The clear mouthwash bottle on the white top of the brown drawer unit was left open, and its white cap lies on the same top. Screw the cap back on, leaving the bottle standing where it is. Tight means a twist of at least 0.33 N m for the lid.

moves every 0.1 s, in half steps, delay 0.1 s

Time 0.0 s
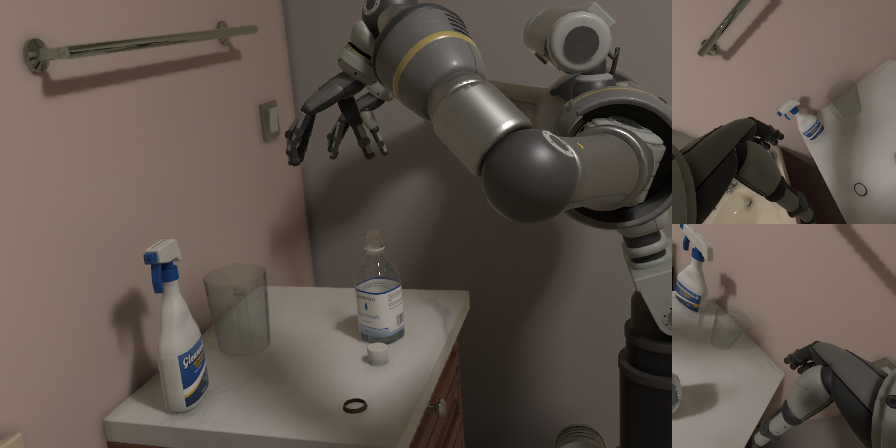C514 R504558612500600500403500523080t513490603i518589604m503590605r489590602l476588586e563542673 L495539510500600500597500477081t513510603i518411604m503410605r489410602l476412586e545538443

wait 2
Li501500500r500509501l500502501
Lm501500500r500536496l502520506
Li502500500m502500500r502554473l505545497
Lr502545457l506552473
Lr502521462l504533460
Ll502511468
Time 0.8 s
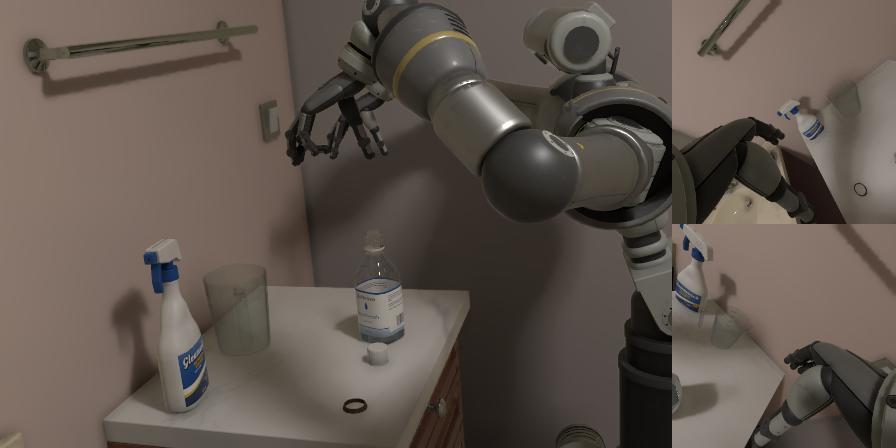C514 R504558612500600500403500523080t513490603i518589604m503590605r489590602l476588586e563542673 L495539510500600500597500477081t513510603i519411604m505411605r491464578l481457583e545538443

Lr500500494l500500487
Ll500500496
Rt500499500i500502500 Lr500500498
Rt500493497i500508496m500505498r500502499
Rt499487493i500514492m500512493r500508496l500504497 Lr500500498
Rt500483488i500519487m500517488r500515490l499510493
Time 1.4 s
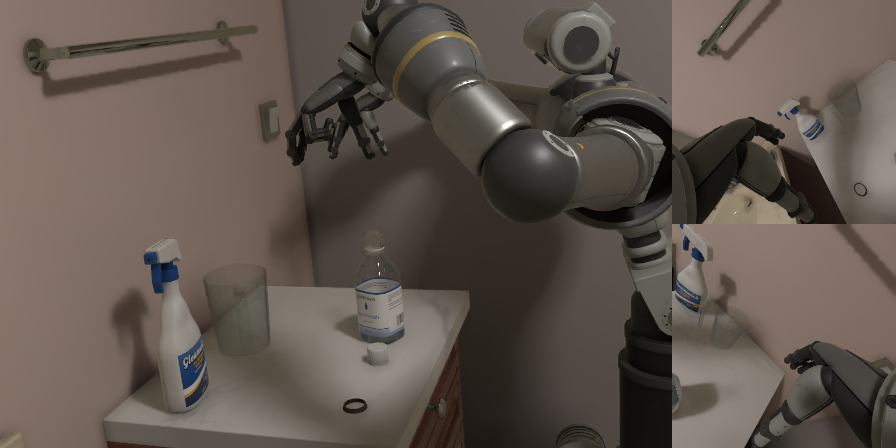C514 R504558612500600500403500523080t512488603i518590604m503591605r489590602l476588586e563542673 L495539510500600500597500477081t513511603i520411604m505411605r491467558l482468551e545538443

Rt499486489r500516489l498515486
Rt499491492i500510491m500510492l498513488 Lr500499499
Rt501496496r500508494l499508492
Rt501498498i500502498
Ri500498501m500500501r500500499 Li500501501
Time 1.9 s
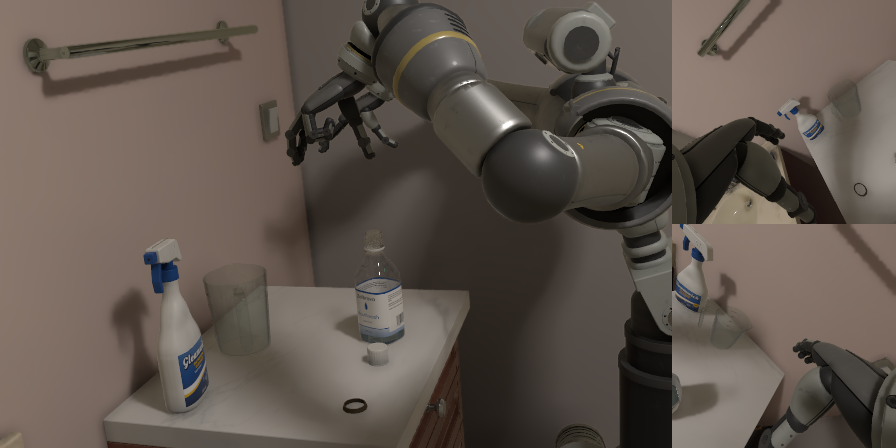C514 R504558612500600500403500523080t512469590i518610590m503609592r489608590l475602574e563542673 L495539510500600500597500477081t513511603i520411604m505411605r492466556l482468550e545538443

R499506497496496500500t500503503i500494505m500496504r500494504l501495505 L503512508t500496501i500506501m500504500
R495516493489490499500t500507506i500491507m500492506r500491507l502492508 L505530522t500493501i500510501m500507500
R493528488482486496500t500510508i500489508m500490507r500489509l501489509 L508550538t500490501i500511500m500510500
R488538483476480495500t500510507i500488507m500489507r500489508l501496504 L511566550t500490500m500511500
R487542482471478495500t500507505i500494504m500495504r500495503l500496503 L512576557t500490500i500506499m500511500
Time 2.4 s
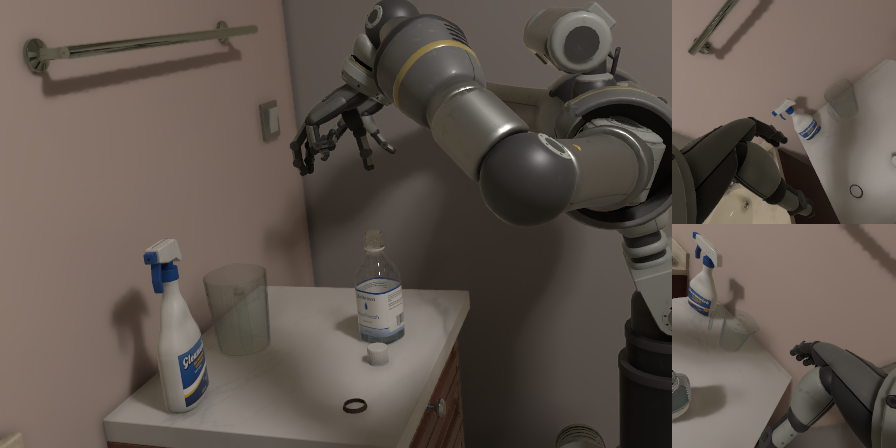C514 R504561611502600493401503517080t513475594i518602597m503603597r489602595l476595580e564545674 L496545514500600500597500477072t513504604i520422606m505417605r492466556l482468550e544539444

R488542483471478495500t500506503i500495503m500495503r500495502 L511578559t500494500i500501500m500503500r500500499l500499499
R489544481471476495500t500505503m500496503 L512578557t500484500i500507500m500507499r500500498l501499498
R488544479471476495500t500502501i500496502m500496502 L512578557t500498500i500502500m500502500r501500500l501500500e468514524
R487544480471476495500t500496498i500499501m500499501r500500501 L512578557t500492500i500504500m500505500r500500499l501500500e465512530
R487544480471478495500t500499499m500499500r500500501 L514578558t500505500i500498500m500499501r500500501l500500501e462514537
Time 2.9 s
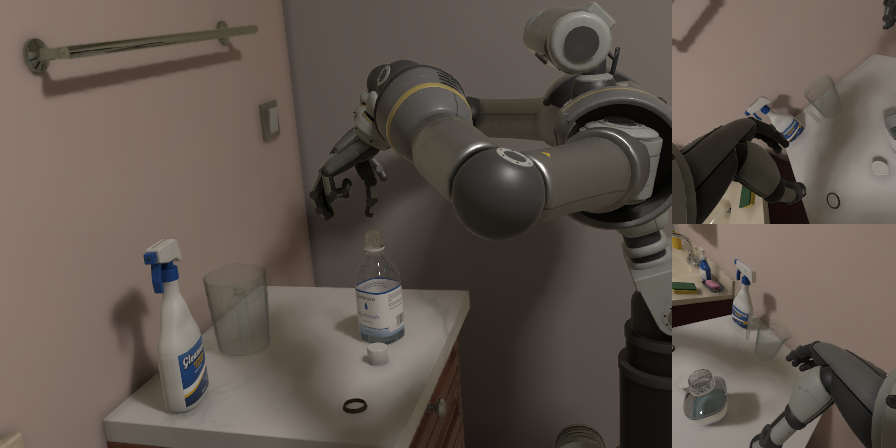C514 R501572604512594469401510493080t513485601i518593602m503594603r489594600l476592583e567557677 L499566530500600500597500477046t513488605i520430605m505429605r492466555l482467549e537543449

R488544479470478497500t500504501i500499500m500499500 L513580555m500499500
R488544479472476497500t500515505i500493502m500496501 L513582551
R490546479473476496500t500500501i500500499m500501500 L510586547
R490546479471478495500t500498500i500501500m500501500 L509586545
R493546479471478495500i500504499 L509588540
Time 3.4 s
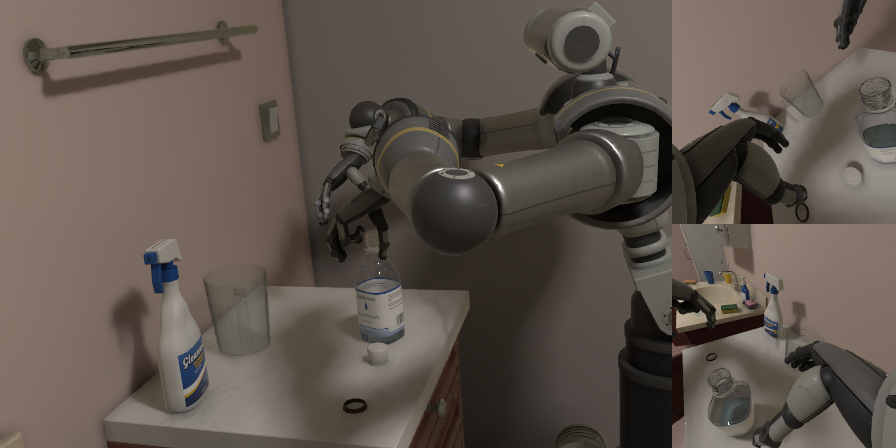C514 R498584598525582449406510469080t513491603i518589603m503592604r489594600l476592583e568569675 L502588544500600500597500477052t513493605i520428605m505428605r492466556l482467550e527550459

R494544477471476495500 L507590535e476542535
R495544478471478495500 L506592528e482542531
R497546479473478496500 L503592521e490546524
R501538480478480496500e490550466 L505578513
R504528484484484496500e494558462 L502558505
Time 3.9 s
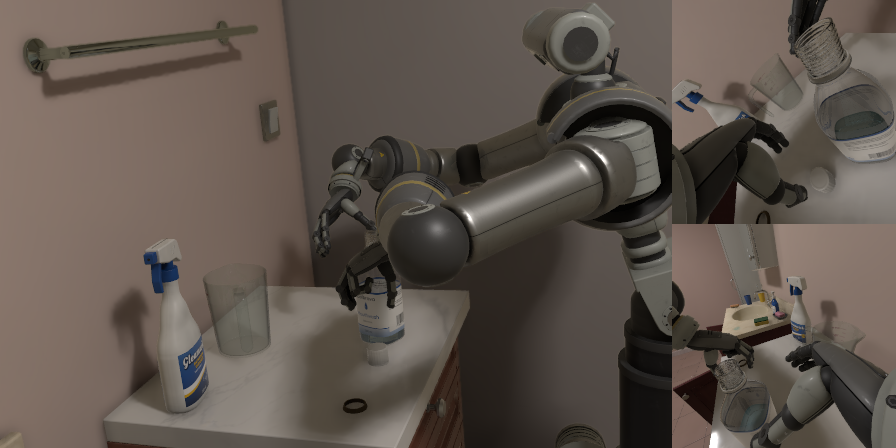C514 R497596592541565437415503448080t513486602i518593602m503593604r489594600l476592583e566583669 L503613553500600500597500477052t513493605i520428605m505428605r492466556l482467550e521563468

R504518491489492499500e500548469 L500534500
Re503524486 L500514500
hold
hold
L500504500
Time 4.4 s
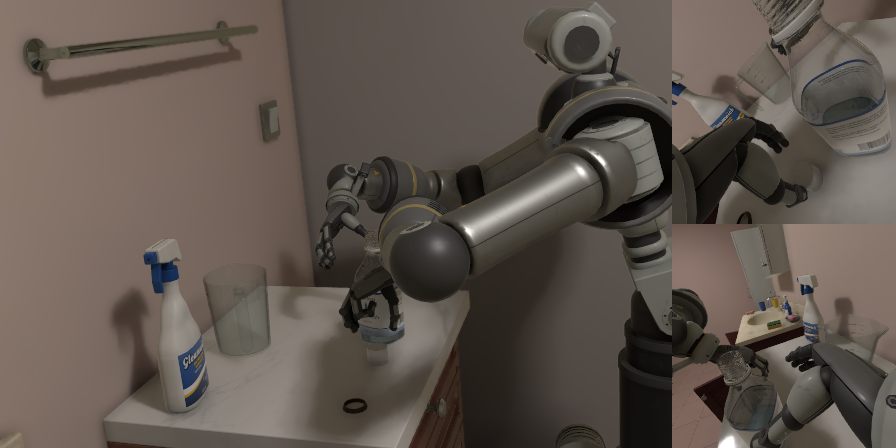C514 R498599590547559434419500442080t513486602i518593602m503593604r489594600l476592583e566592663 L504621554500600500597500477052t513493605i520428605m505428605r492466556l482467550e521567469

L501520498t500498500i500503500m500503500
L502536496t500493500r500500499
L501544498t500499500i500501500m500501500r499500500
L500542500t500498500i500503500m500503500r499500500
L502536501t500496500i500505500m500505500r500500501
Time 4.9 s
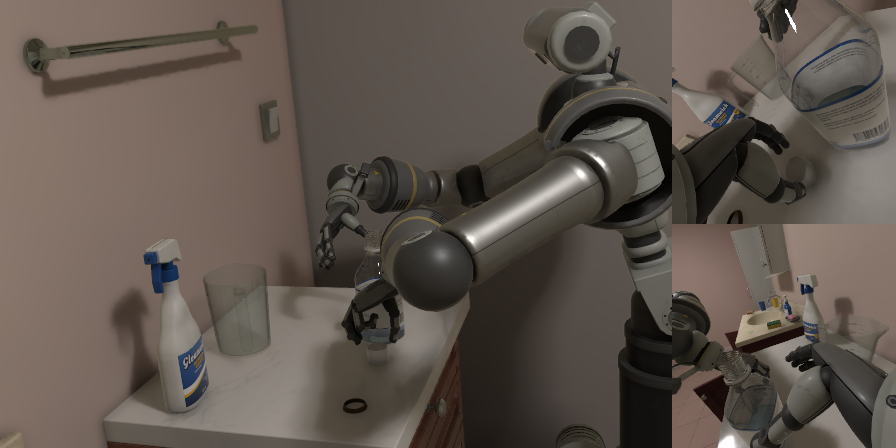C514 R498599590547559434419500442080t513486602i518593602m503593604r489594600l476592583e566592663 L504627553500600500597500477046t513489605i520430605m505430605r492466555l482467550e522571469

L500528500t500496500
L498514499t500496500i500505500m500505500
L501504498t500496500i500505500m500505500
Lt500496500i500505500m500505500
Lt500496500i500505500m500505500
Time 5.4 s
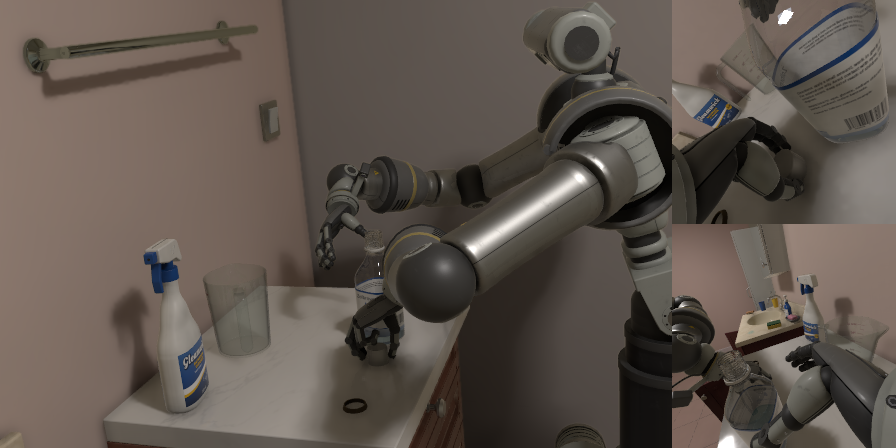C514 R498599590547559434419500442080t513486602i518593602m503593604r489594600l476592583e566592663 L504633554500600500597500477036t513485605i520437605m505437605r492466556l482467550e522574469

L499496502t499500500i500505500m501500500
L499476502i500503500m500499500
L501448503500498500500t501488498i500504499m500505499r500500498l500500499e490472502
L501418503500488500500t502478494i499508498m499510497l500500498e484460510
R500500500t500502501i500497501m500498501r500497501l500498501 L499398506500476500500t502482496i499506498m500508498r500500497e479456521
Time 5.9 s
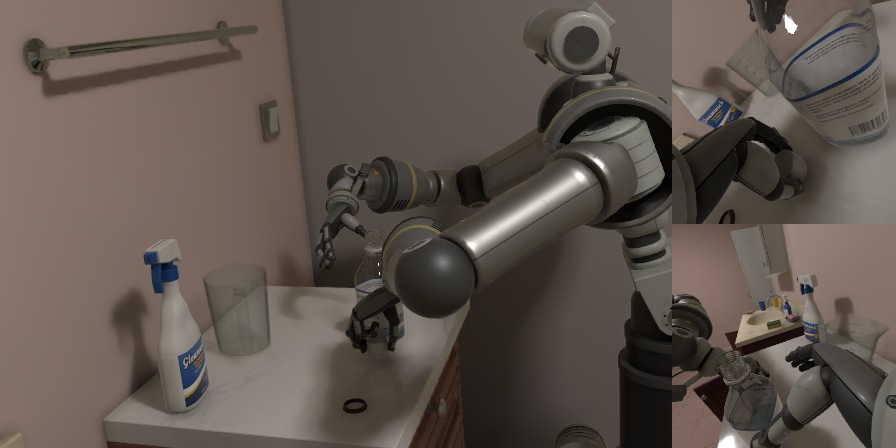C514 R498599590547559434419500442080t513486602i518593602m503593604r489594600l476592583e566592663 L504628554500600500597500478031t512484605i520441606m505439605r492466556l482467550e522571469

R504506496t500504502i500496502r500495502l500496503 L501390507500470500500t502482495i499508498m500509497l501500498e476454530
R508514488t500508502m500498500l500496503 L502390505500466500500t502481494i499510497m500510496r500500498l501500498e473450536
R512520486t500502501i500500501m500499501r500499501l500500501 L502390505500466500500t502479494i499511497m499511496r500500498e473444540
R512520484t500501500i500499500m500499500r500499500l500498501 L502390510498466499500t502477493i498512497m499512496r500500498l500500498e476420544
R512518484t500509502i500494502m500497501 L502390519498466499500t502474492i498513497m500513496r500500498l500500498e481392553
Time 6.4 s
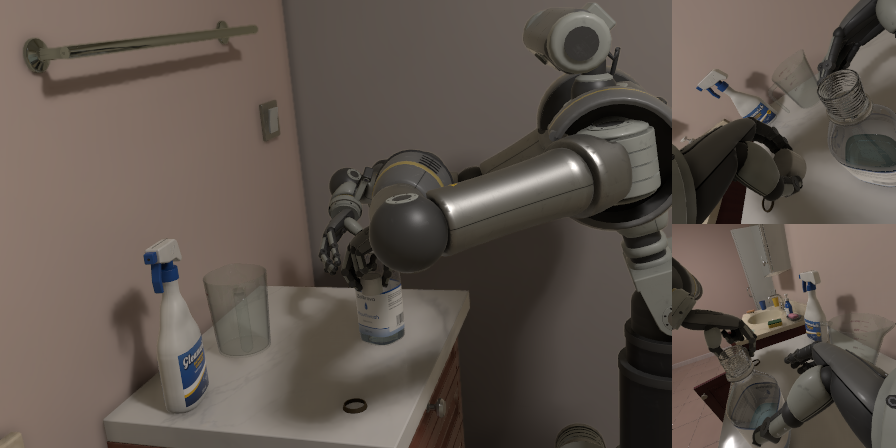C514 R500602588547559435419500442080t513492604i518589604m503591604r490590602l476588586e567593663 L504599555500600501600500505028t513482604i520441605m505440605r492466552l483467547e515558477

R512518484t500499500i500499500m500498501 L505394531500466500500r500500498e489376562
R511520483t500498500m500498501 L508420555500466500500r500500498l500499498e493382586
R511518483i500504499 L512448580498468499500r500499498e499396611
R511516487 L513484587498472499500e505422612
R507512490 L511512577500478500500e510446597
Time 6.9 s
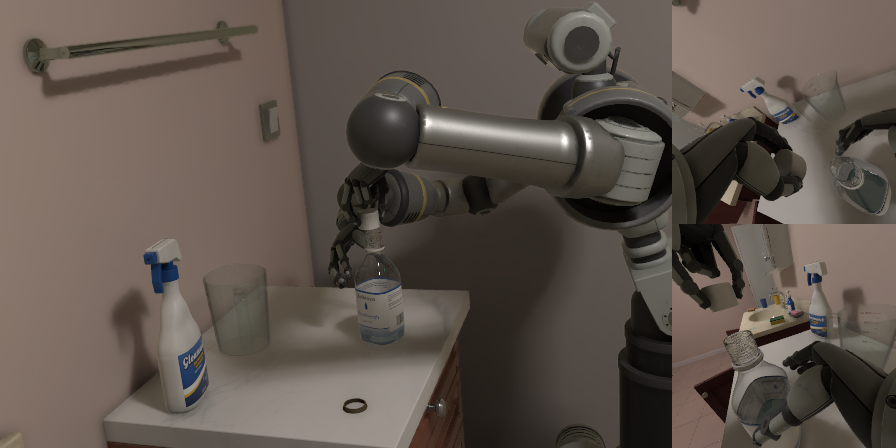C514 R503607583547559434419500442080t512491604i517584606m503589606r490589602l477584588e569596662 L506576567500600500593500536028t513482604i520442605m506440605r492466549l482466544e512528498

L506528546503488499500e510466561
L501530516t503474491r500499499l500499499e507480526
L497520501500500500500t502477493i499510497m499511496e504490506
Lt502482495i499508498m499509497
R503498499 Lr499499499
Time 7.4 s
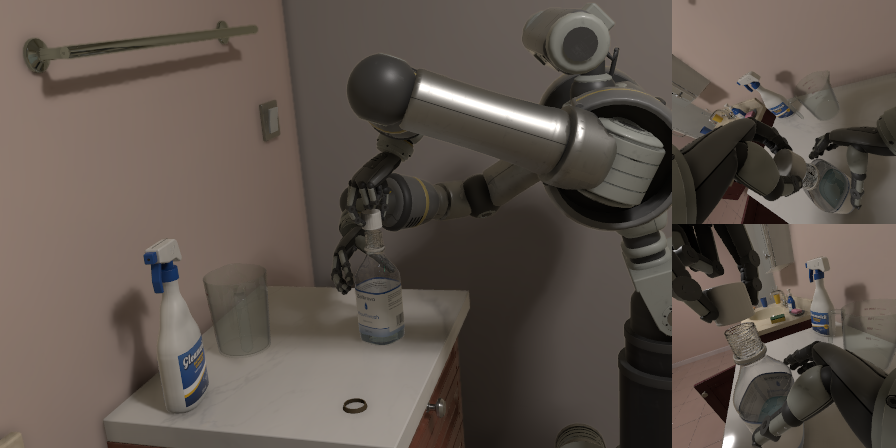C514 R504609582547559434419500442080t513491604i517588605m503588606r490589602l477584588e569597662 L507581578500600500589500545028t513482604i520441605m506440605r492465548l482465543e514519512

L500500500
Lt502478494i499510497m500510496
L502502501t502476493i499512497m500511496e502494501
L503506499t502475492i499512496m500512495e505488503
L503510499t502474492e507486504
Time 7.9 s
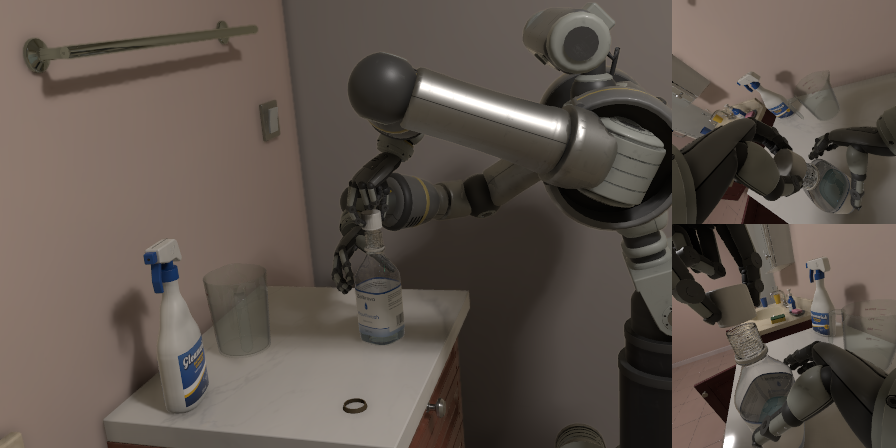C514 R504609582547559434419500442080t513491604i517588605m503588606r490589602l477584588e569597662 L507581578500600500589500545028t513482604i520441605m505440605r491464547l482465543e514519513

L501512498t502474491i498513496e504490504
L500514500t502473491m500512496e501496503
L498514499
L500508500t502472490i498514496m500513495
Lt502471490
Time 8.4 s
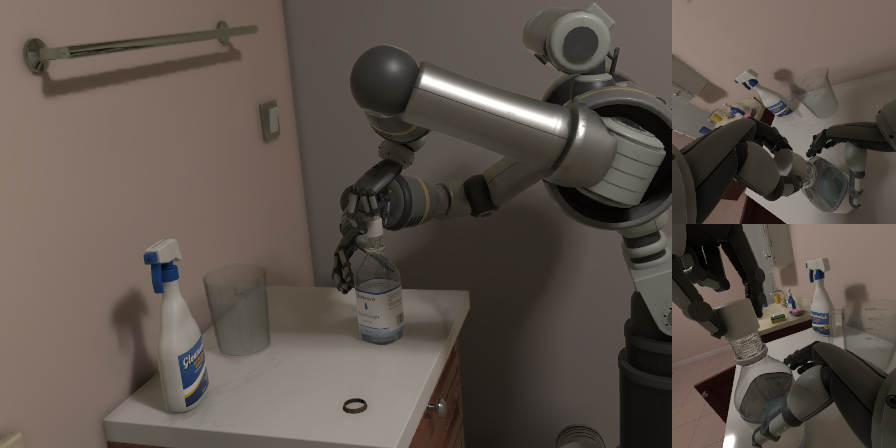C514 R504609582547559434419500442080t513491604i517588605m503588606r490589602l477584588e569597662 L507584578500600500589500545028t513482604i520442605m505441605r491464547l482465543e515517514

Lm500514495
Lt503470489i498515496
Lt503469488m500515494
R505500494 L500504500i498515495
R511500487 L500508500t503468488i497516495
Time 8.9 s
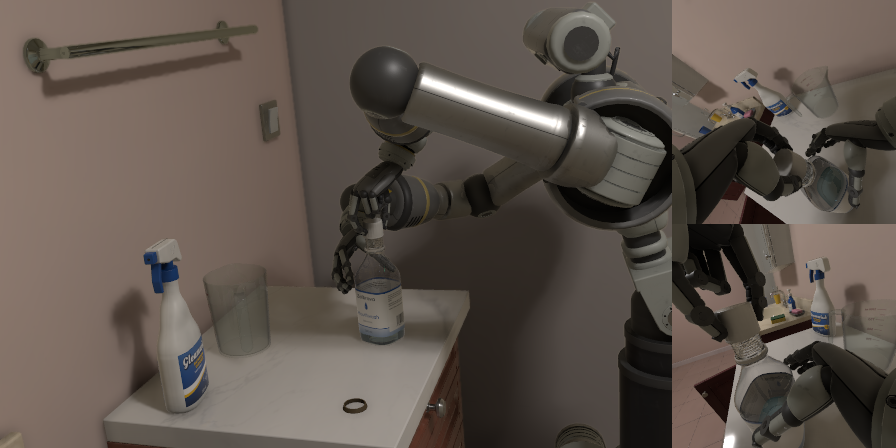C514 R504608582547559434419500442080t513491604i517588605m503588606r490589602l477584588e569597662 L507585578500600500589500545028t513481604i521442605m505441605r491464547l482465543e515517514

R512502486 L500512500t504468487
R508500488t500505501i500498501m500499500r500498500l500498501 L500512500
R506500492t500508501i500495501m500496500r500495500l500495502 L500510500t504466486m499516493
R504500496r500495500l500495502 L500510500
Rt500505500i500496500m500496500r500495500l500495502 L500508500t502474491i499513496m499513495
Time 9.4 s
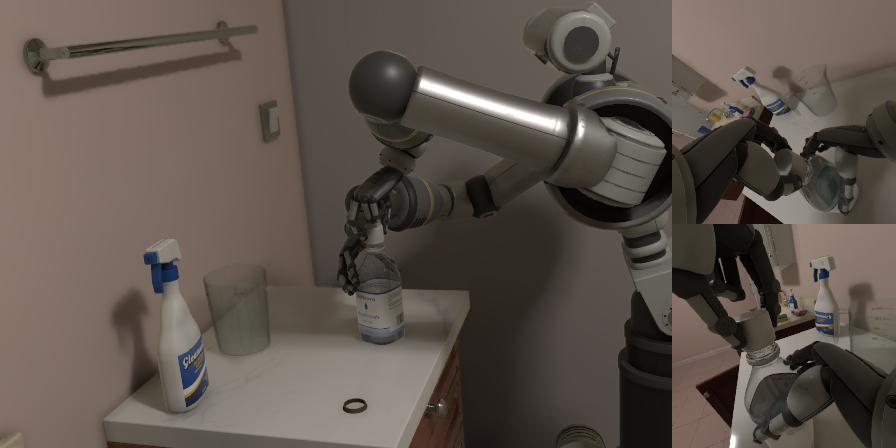C514 R507609579547559434419500442078t513495604i517585605m503587606r490587602l477581589e570598662 L507587578500600500589500545028t513481604i519441605m506440605r491464547l482465543e514519514

Rt500504500i500501500m500496500r500495500l500495501 L500506500t502476493i499512497m499512496
Rt500504500i500502500m500496500r500495500l499495500 L500504500
Rt499500500m500496500r500495500 L500502500500504500500
Rt500505501i500497501m500499500r500499500l499507498 L500502500500524500500
Rt500517500i500491501m500497500r500498500 L500502500500550500500t502473491i498513496
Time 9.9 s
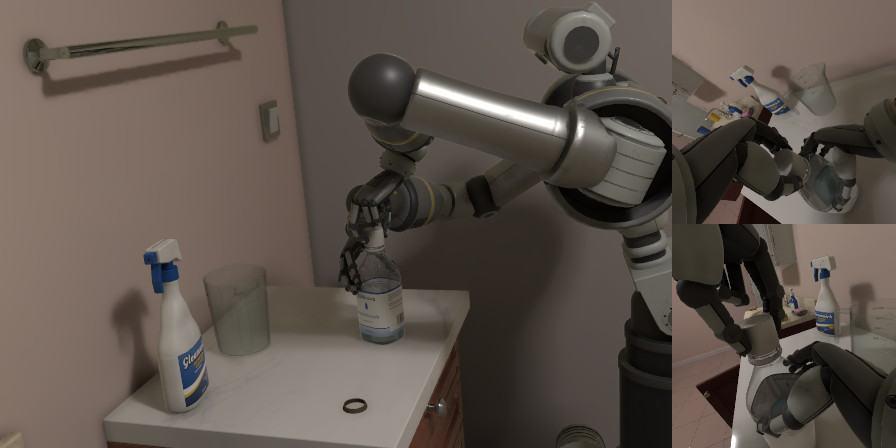C514 R507609579547559434419500442071t513499604i517585606m503582605r489581602l477571592e570598662 L507589578500600500590500544028t513482604i520442605m505441605r491464547l482465543e514520514

R499500497t501528498i500486502m500495500r500497500 L498502499500580500500t503470489i498515496m500514495e502500434
Rt501530497i500487501m500493500r500495501 L498502499501602498500t503467487i498516495m500515494
Ri500488501m500492500 L501504498500612500500t503466486i498517494m500516493e506520394
Ri500487501m500491500r501494501l500499500 L501504498502610501500e512522399
L500502500500602500500
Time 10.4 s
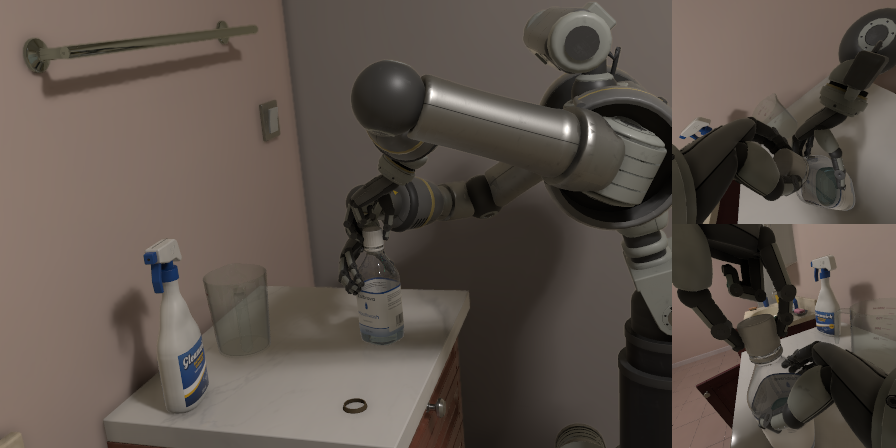C514 R507609578547559434419500442063t513505605i518580606m503581605r489580602l476579590e570598662 L507589578500600500596500471027t513481604i520442605m504441605r491464547l482465543e515522495

R499500502 L500502500500594500500e519506436
Rr500495500 L500504500501586498500
Rt501527495i500487499m500490499l500502499 L500502500500576500500
Ri500486499l500499500 L497502501500570500500
L497502501500568500500
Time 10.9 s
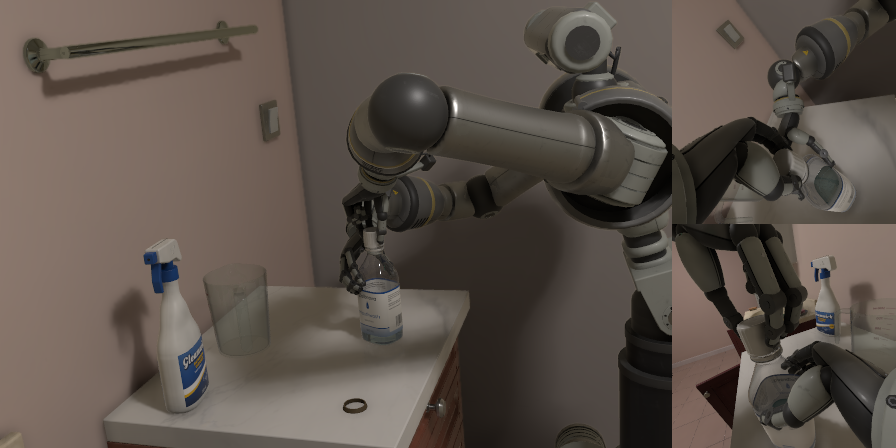C514 R507609578547559434419500442057t513508605i518577606m503578605r490578602l477575592e570598662 L507589577500600500536500407027t513481604i520442605m504441605r491464547l482465543e519526479

Rr500494500 L500502500500570500500e485564490
L500502500500572500500e477592497
L500502500500572500500t502476492i498512497m500511496e477592511
L500502500500568500500t500493498i500504499m500503499
L502502501500558500500t500501500i500499500m500499500
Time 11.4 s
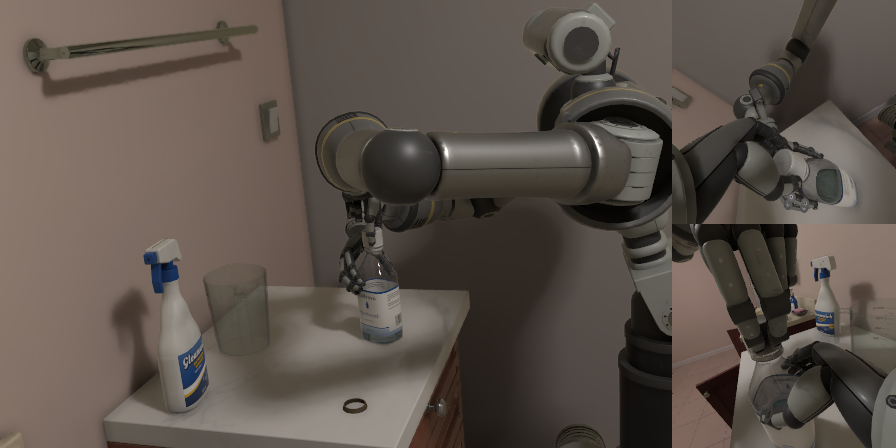C514 R507609579547559434419500442056t513508605i517576606m503577605r490577602l478571593e570598662 L507589578500600500479500402027t513481604i520442605m504441605r491464547l482465543e515542479

L500502500500534500500
L500502500i500499500m500499500
Lt500499500i500499500m500499500
L500502500498494499500t500502500i500497500m500497500
L500502500498472499500t500507500i500492500m500492500r500501502l500500501
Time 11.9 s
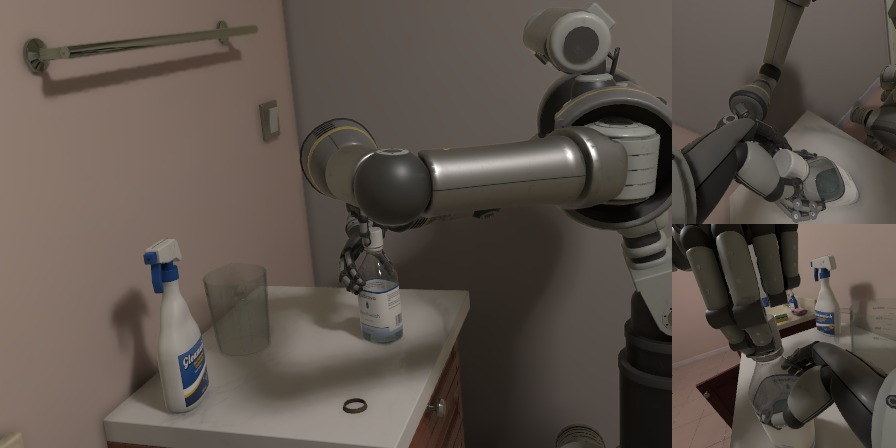C514 R507609579547559434419500442056t513508605i517576606m503577605r490577602l478571593e570598662 L507589578500600501453501412032t513484604i520440605m504439605r491464547l482465543e513546483

L500500500500450500500t500509499i500491500m501491500r500502505l500500503e513470473
L501498498502434501500t500505500i500494500m501494500r500500504l500501503e519450471
L500498500500426500500t500501500i500499500m501499500r500500502l501502505
L502500501500424500500r500500502l501502503
L502502501500424500500l500500502e506474496
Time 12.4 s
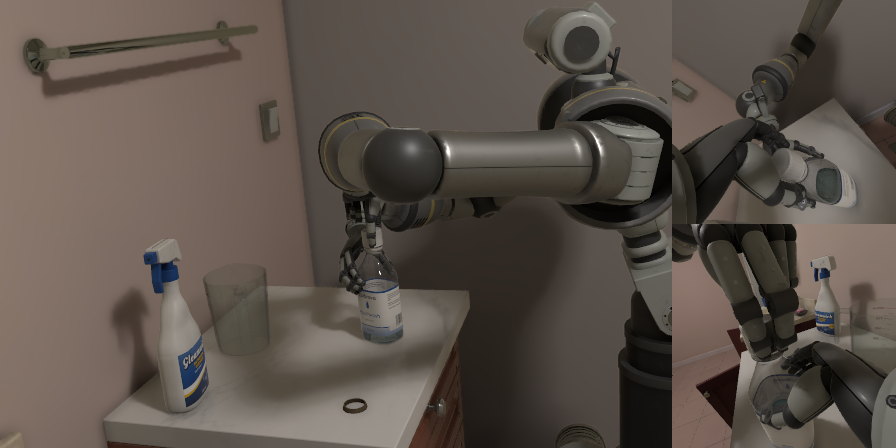C514 R507609579547559434419500442056t514508605i517576606m503577605r490577602l478572593e570598662 L507589578500600500498500400048t513491604i520431605m505430605r491465551l482466546e516538478

L500500500501424498500t500499500l500500502e499494506
Rt499526495m501492500 L500500500501420498500r500500502
L499500502500412500500
L499498502500406500500r500500502
L499498502500398500500e480480577
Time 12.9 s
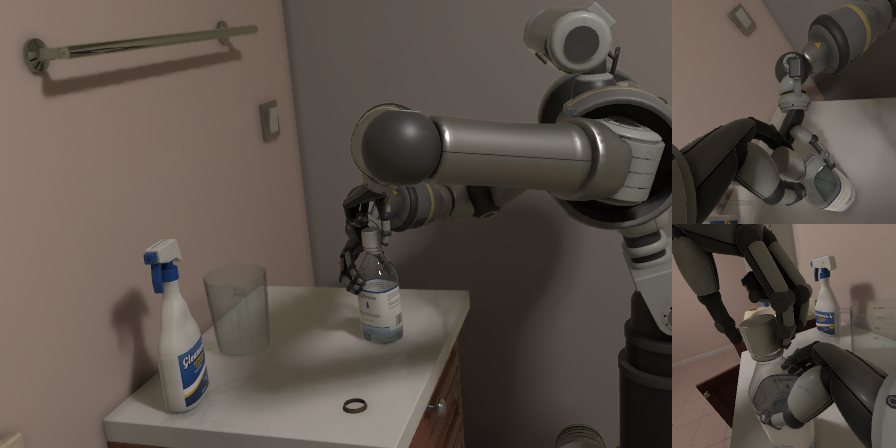C514 R507609578547559434419500442056t513508605i517576606m503577605r490577602l478572592e570598662 L507589577500600500566500425046t513490604i520432605m505431605r491466554l482467550e515534481

L499500502500394500500
L499500502500392500500e485482602
L500500500500390500500
L500500500500390500500e506460601
L500502500498396499500t500498500i500502500m500502500e522434596
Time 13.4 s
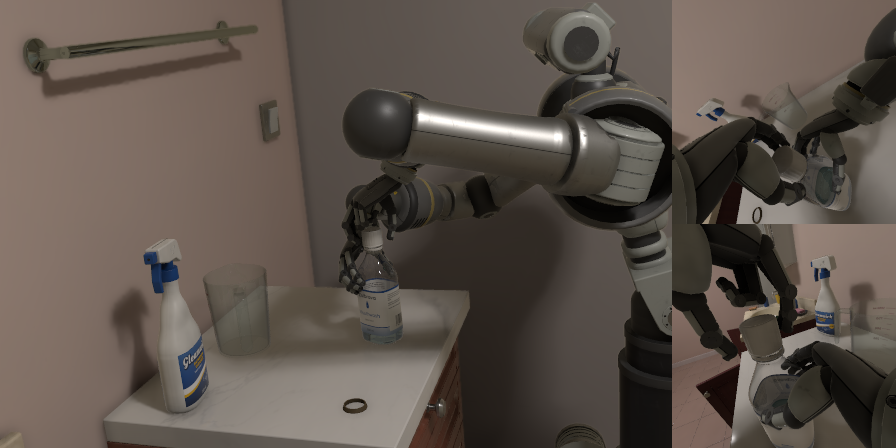C514 R507609579547559434419500442056t513508605i518576606m503577605r490577602l477573592e570598662 L507589578500600501599500512046t513490604i520432605m505431605r491466555l482467550e511530504

L500498500499414502500t500495500i500505500m500504500e521452571
L500498500500438500500t500495500i500505500m500504500
R499500497 L498500499500466500500t500495500i500505500m500504500
L498502499500490500500t500496500i500505500m500504500
Lt500496500m500504500
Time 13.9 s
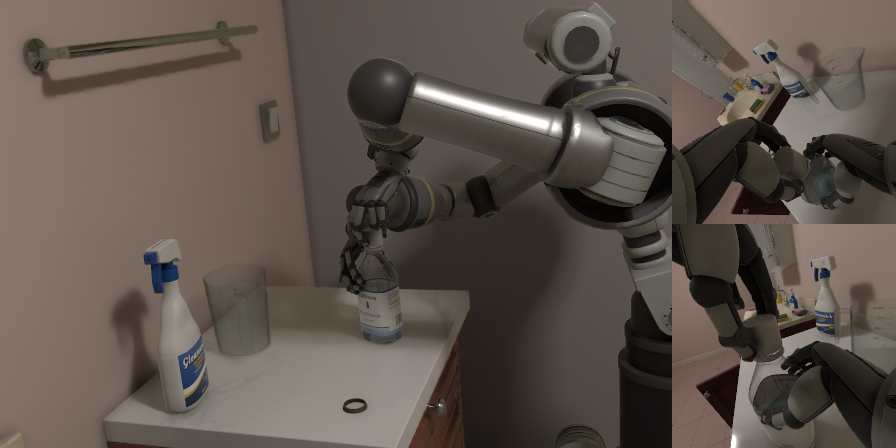C514 R507609578547559434419500442056t513508605i518576606m504577605r490577602l477573592e570598662 L507589578500600500569500572036t513485604i520437605m505435605r491466555l482467550e513522520

L501500498500508500500t500496500i500499500m500504500
L500500500500528500500t500501500m500504500
L500500500500554500500m500504500
L500500500500582500500t500492498i499505499m500503499e501490445
Rt502526495r499495500 L500502500500602500500t501479495i499511498m500508497r500500498l501500498
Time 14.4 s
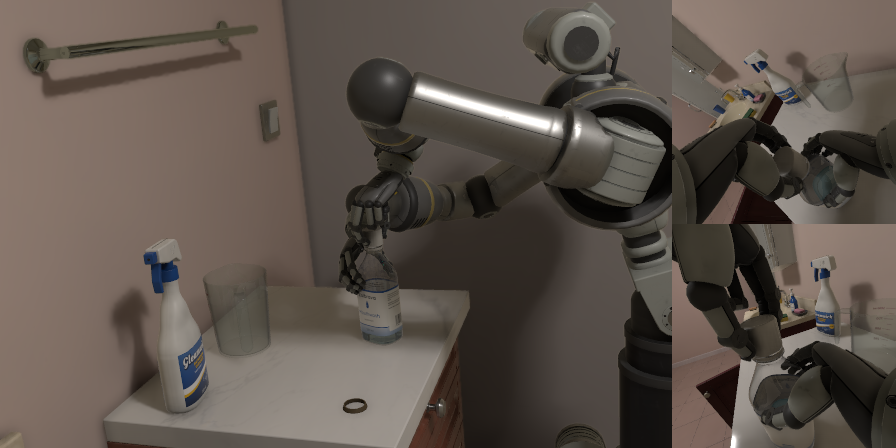C514 R507609578547559434419500442056t512508605i518576606m504577605r490577602l477573592e570598662 L507589578500600500582500557033t513484604i520437605m505440605r491466555l482467550e513521517

L500502500500608500500e502500410
L500500500500610500500t502478494i499512498m500510497r500500498
L500500500500610500500t503477493i498513497m500511496r500500498l500500498e509518395
L502502501500608500500r500500498
L502500501500598500500r500500498l500500498e516520423
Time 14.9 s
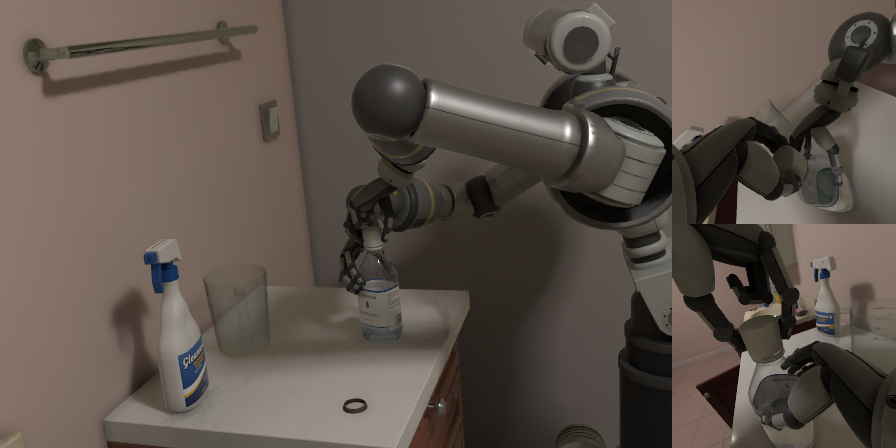C514 R507609578547559434419499442056t513508605i518576606m504577605r489577602l477573592e570598662 L507589578500600500593500462028t512480604i520439605m505441605r491466553l482467548e515522493

L502500501501588498500r500500498l501500498e518502446
L502502501500580500500r500500498
L500500500500574500500r500500498l500499498
L499500502502572501500r500499498
L499500502502566501500r500499498l500500498
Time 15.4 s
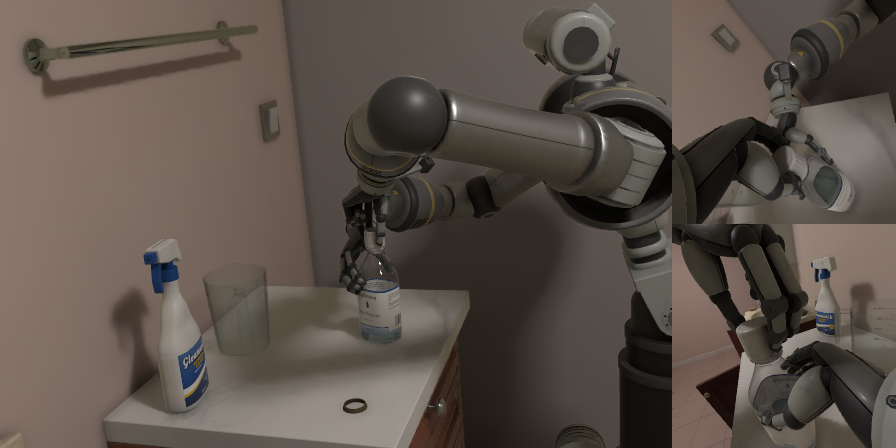C514 R507609578547559434419499442056t512507605i518576606m504577605r489577602l477573592e570598662 L507590577500600499537499407028t513481604i520439605m505441605r492466550l482467545e518525480

L499502502500554500500l500499499
L500502500500546500500
L500502500500542500500t501476492r500499499l500499499
Rt503527495i499489500r501494500 L499504502500540500500t501473490i499515496m500512495
R500500500499498497500 L499504502500540500500t499469488i499517495m500513495
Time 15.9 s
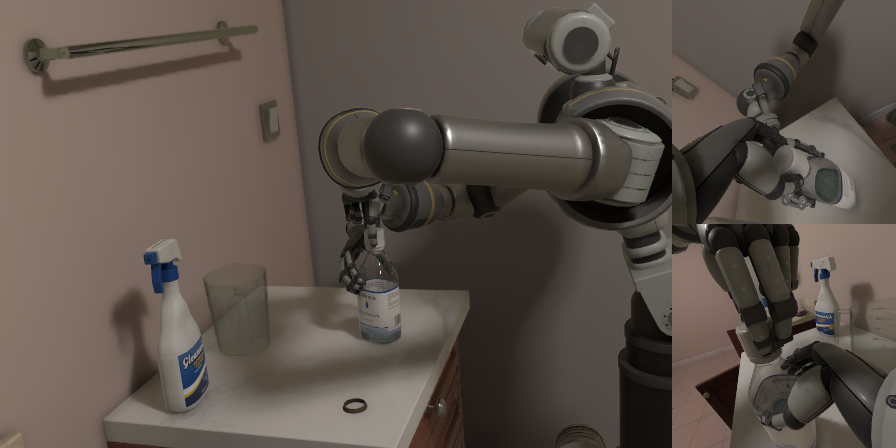C514 R507609578546559434419499442056t513507605i518576606m504577605r489577602l477573592e570598662 L507590578500600500489500401028t516481604i519439605m505442604r492465548l482465543e516534479

L499504502500540500500t499468487i499518495m500513495
L499504502500542500500t497468487
L501502503500538500500t495468487
Lt492468487
L503502499499508502500
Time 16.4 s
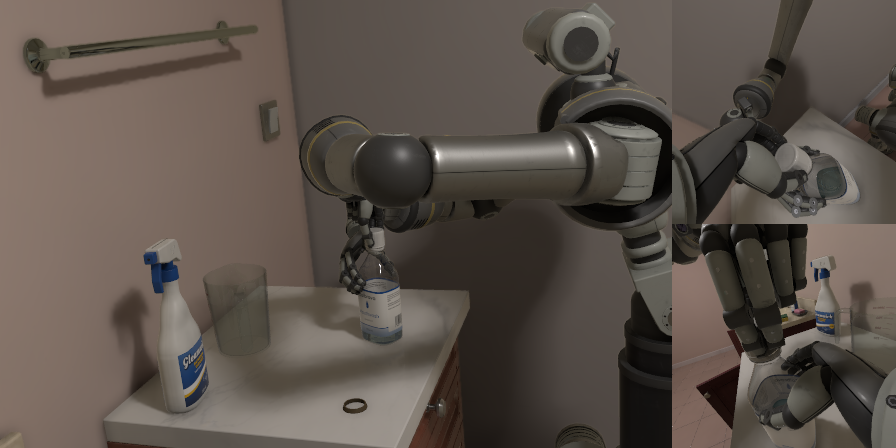C514 R507609578547559434419499442056t515507605i517575606m504576605r490576602l477573592e570598662 L506590578501600501456501410026t522480604i520439605m504445604r492464547l482465543e513542483

L504502500t489468487m500510496
Rt499528495m500494500r500495500
L502502501498506499500t488468487e499494506
L502502501498514499500t487468486
L502502501499522502500
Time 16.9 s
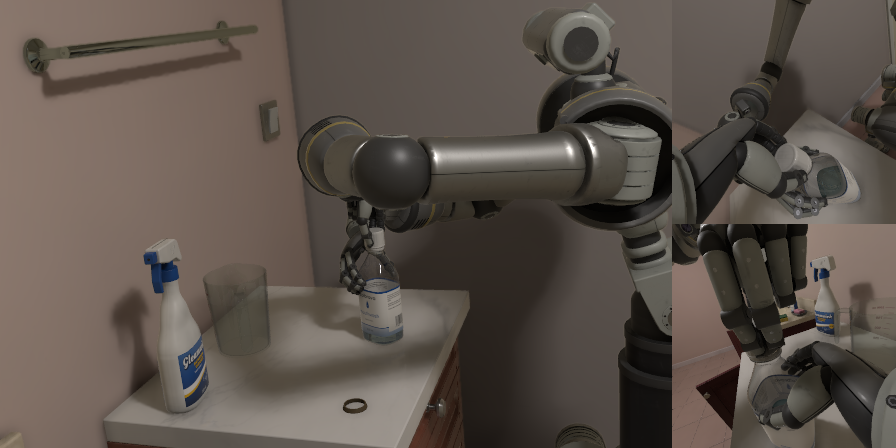C514 R507609578547559434418499442056t515507605i517575606m503576605r489576602l477573592e571598662 L506590578500600501453501412025t521480604i519439605m504445604r492464547l482465543e513541484

L502504501499526502500
Rt497528495r501495500 L502502501500524500500t485468486
L502502501498516499500
hold
Rt495527495m501494501r501495500
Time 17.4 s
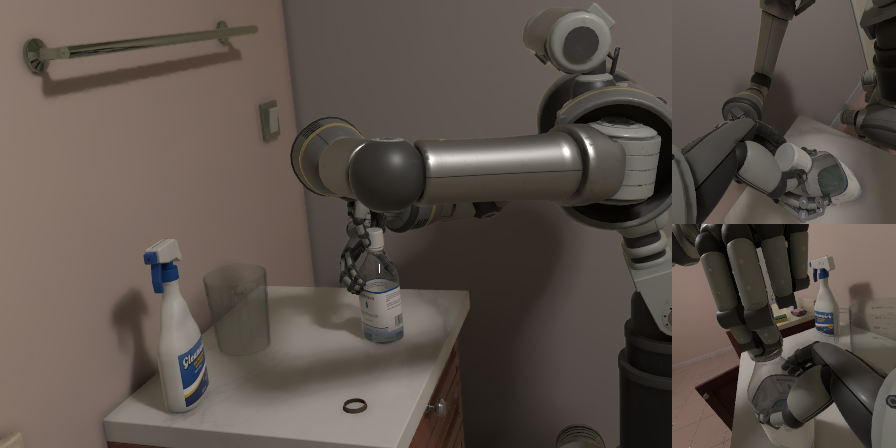C514 R507609578546559434418499443056t516507605i516576605m503576605r489575602l477573592e571598662 L505590578501600501440501420025t522479604i519438605m503446604r492464547l482465543e511543487

hold
L503504499499504502500t489478493i500513497m501506497
L503504499499500502500t497495499i500503499m500501499
Rt494528495m501494500 L503502499497498501500t499500500i500499500m500499500
L503502499497498501500t498501500
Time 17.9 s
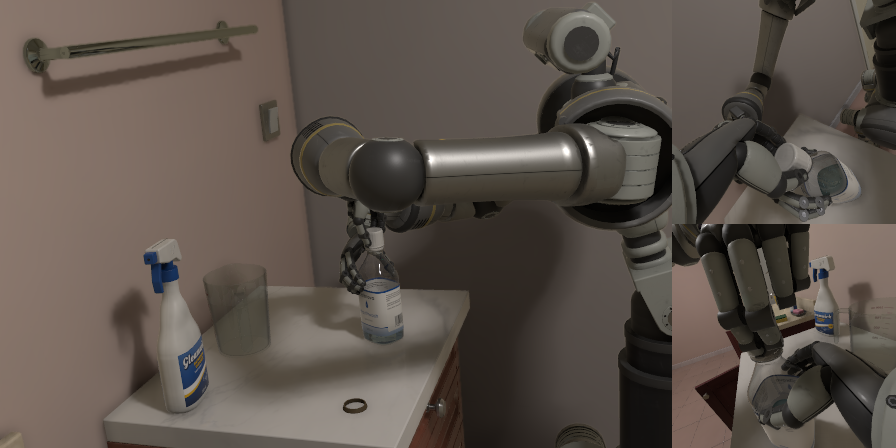C514 R507609578546559434418499443056t515507605i516575605m503576606r489575601l477573592e571598662 L506590578500600501441501419025t523480604i518438605m503446604r492464547l482465543e512543487

R497498501t497518498i501493501m501496500r501496500 L502498501500498500500t497501500i501499500m500498500
Rt501504500i500498500m500499500r500498500l500501500 L501488498t497501500m500497500
Rt502500500i499501500m499500500r500499500 L501478498500498500500t498503500i500497500m500494501
Rt502500500m499501500r499500500 L500470500499494502500t494508500i500492500m501488501r500500502l500501503
Rt501501500i500501500l500501500 L500466500500488500500t494505500i501495500m501493501r500500503e506472496
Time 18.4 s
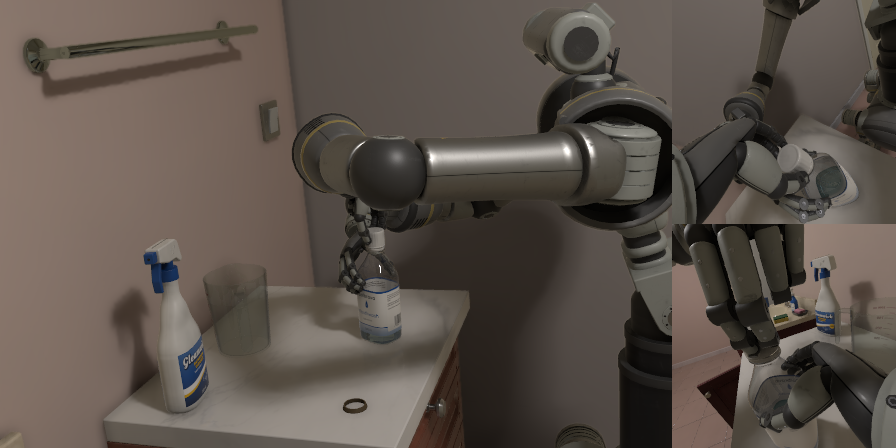C514 R507609578547559434419500442059t513505605i517576606m503577606r489577601l477573592e570598662 L506588578500600500443501418031t522483604i519435605m503442604r492464547l482465543e512542486

R500500500t501501500i500501500m500501500r500501500l500502499 L500460500500478500500t494505500i501495500m502493500r500501502l501502503
R497500505t501498500i500504500m500504500r500503500l500504499 L500452500500472500500t495506500i501494500m501493500r500501505l501501504
R490496515t501493500i501508500m500508500r501507500l500507497 L500448500500470500500t497509500i501491500m501491500r500501504
R483490525t500488499i501510499m500510499r501509500l499509496 L500446500500468500500t498510500i500489500m501489500l500500503
R477482533t499488498i501510497m500510498r501509501l499511495 L500450500500470500500t499511500m501489500r500500502
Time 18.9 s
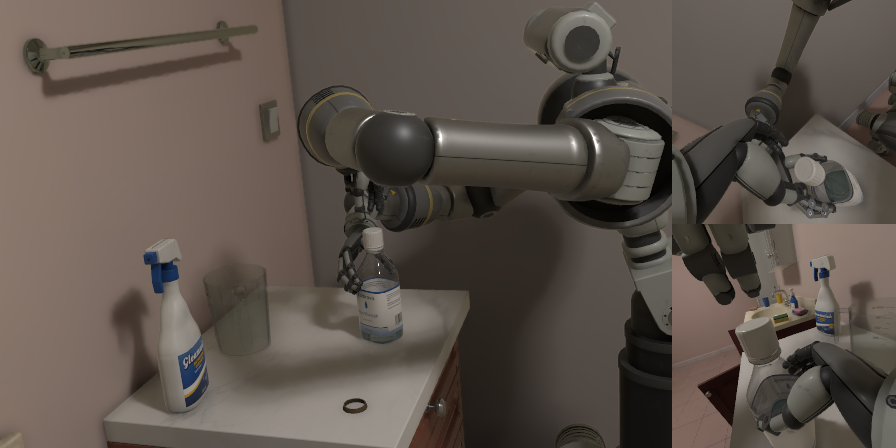C514 R506608580548559434419500441069t514501605i516582606m503582606r489581601l478576591e570598662 L506576578500600500461500408053t514492604i520425605m505429605r492466553l482467548e515534483

R474470539502502501500t499490497i501509495m500510496r500509499l499510495 L500456500500474500500t499511500i500490499m500489500l500500501e514464489
R472452547508508502500t499492497i500509495m501510496r500509497l499512493 L500466500500480500500t499511499m500489500l500500501e512468493
R475438550514512503500i500507496m501506497r500505498 L500476500500486500500t500508499m500491500r500500501
R487430549518514504500i500505497m500502499r500502499 Lm500495500
R497432541517514502500t500499499i501502498m500498500 L500498500t500502500
